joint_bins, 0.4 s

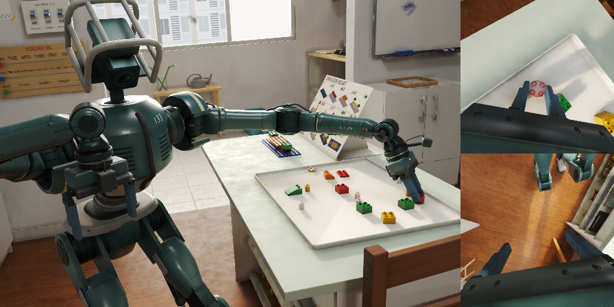R joints 122 62 -98 124 -66 98 -117, 343 -237 182, 0 0 -100, 0 100 0, 110. L joints 80 55 -78 42 -94 60 -4, 623 581 26, 46 8 -88, 18 -98 0, 31. Torso joints 259. Base. Camera 1091 -579 558, -70 65 -31, 69 72 -7

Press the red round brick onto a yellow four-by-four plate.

128 128 128 128 128 128 128 255 135 137 126 143 122 135 143 0 128 128 128 128
